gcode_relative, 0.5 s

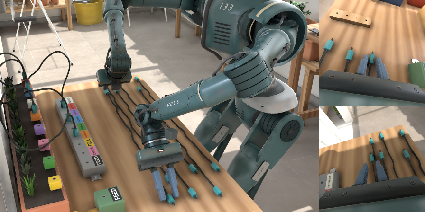R 424 -199 54, -1 -72 -70, -100 3 -1, 24. L 443 389 16, 2 71 -70, 100 -3 0, 24. Base. Camera 767 1131 688, -33 -82 -46, -93 37 0

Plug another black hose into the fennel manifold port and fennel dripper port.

T1 G91 G1 X-8.7 Y-53.7 Z-2.8 A0.5 B-0.2 C1.0 S23.6
T2 G91 G1 X-16.9 Y-74.3 Z31.7 A0.1 B0.0 C0.5 S23.6
